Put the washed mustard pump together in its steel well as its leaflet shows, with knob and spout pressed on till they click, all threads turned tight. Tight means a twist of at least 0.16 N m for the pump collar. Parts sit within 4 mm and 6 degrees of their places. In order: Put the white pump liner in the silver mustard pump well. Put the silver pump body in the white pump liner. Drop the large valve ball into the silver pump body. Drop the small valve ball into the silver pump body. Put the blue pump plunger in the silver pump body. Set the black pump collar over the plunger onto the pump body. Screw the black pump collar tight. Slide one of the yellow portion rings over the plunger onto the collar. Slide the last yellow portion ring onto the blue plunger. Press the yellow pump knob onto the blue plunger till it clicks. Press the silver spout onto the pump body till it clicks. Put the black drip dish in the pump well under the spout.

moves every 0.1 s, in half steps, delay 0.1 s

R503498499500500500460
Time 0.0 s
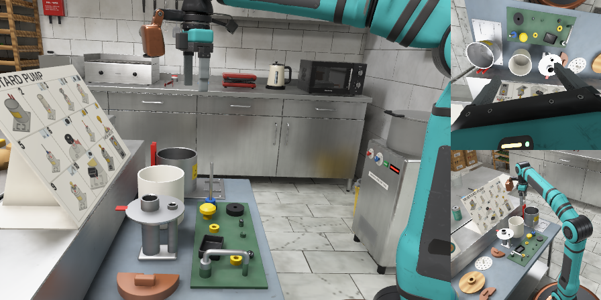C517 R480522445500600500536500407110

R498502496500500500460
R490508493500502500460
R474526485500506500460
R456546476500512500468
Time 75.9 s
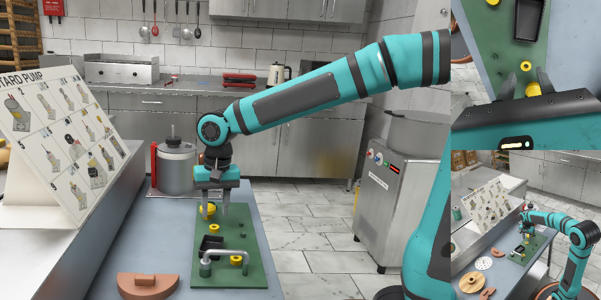C517 R495602434500600501402500480042

R502524501
R502542501
R502554501
R502550501
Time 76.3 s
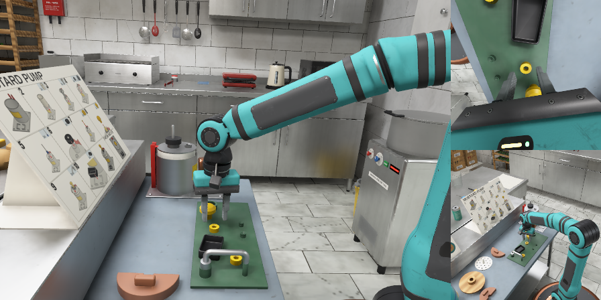C517 R495606434500600500402500480042

R503538499
R503522499
hold
hold
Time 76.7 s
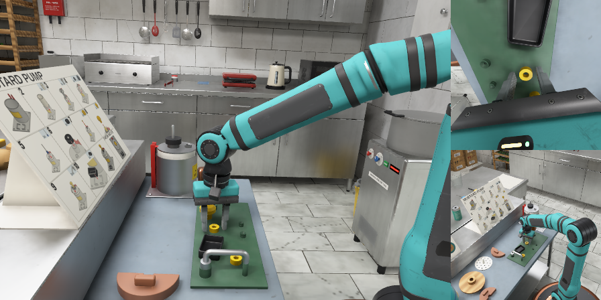C517 R495613434500600500402500480042

hold
hold
R501498498499500502480
hold
hold
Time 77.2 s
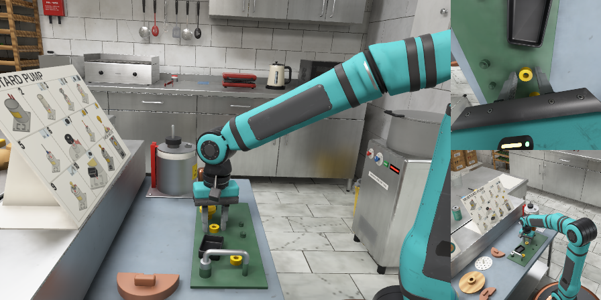C517 R495613434500600500402500480028

R503498499500500500500
R503490499
R503480499500500500495
R501458503500496500500
R497434508500490500500
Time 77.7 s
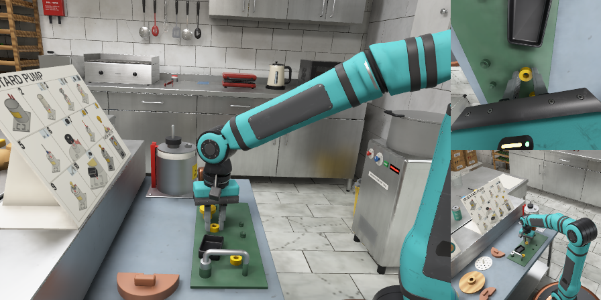C517 R495612434500600500402500480025

R490418522500480500500
R479416542500468500500
R470420559500460500500
R464426572500454500500
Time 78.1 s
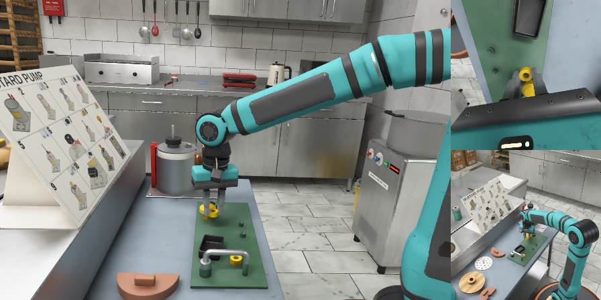C517 R494601437500600500404500471025

R461430577500452500500
R460432582500452500500
R460434582502452501500
R460434582502454501500
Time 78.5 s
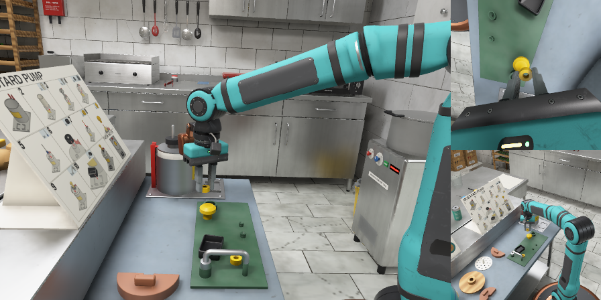C517 R487589449500600500415500447025

R461434580502454501500
R461434580500452500500
R461434580500452500500
R461434580500452500500
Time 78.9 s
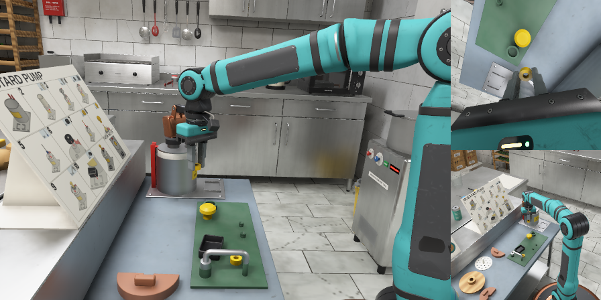C517 R480579462500600500432500426025

R459434579502452501500
R459434579502454501500
R460434582500454500500
R460432582500452500500
